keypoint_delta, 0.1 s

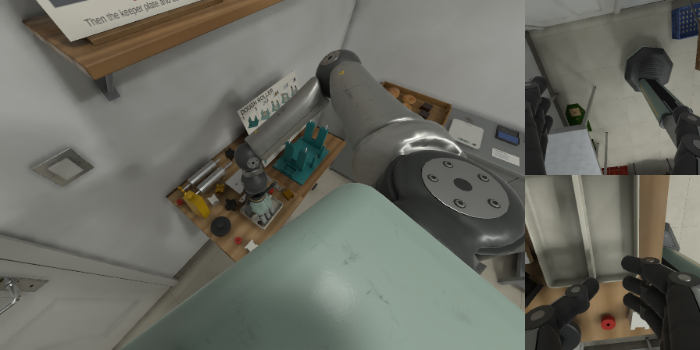R -11 689 276, 5 100 -5, 78 -7 -62, 24, tips 0 -23 145, 23 18 146, 0 18 146, -23 18 146. L -521 189 -151, 2 100 1, 81 -2 59, 126, tips 0 76 145, 23 -74 147, 0 -74 147, -23 -74 147. Base. Head -36 56. Camera 766, 0 83 55, 100 0 0

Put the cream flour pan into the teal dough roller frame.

R500500501503499496496499502t500503500i500500500m500500500r500499500 L500500500500500500500500500 B500500500 E501500
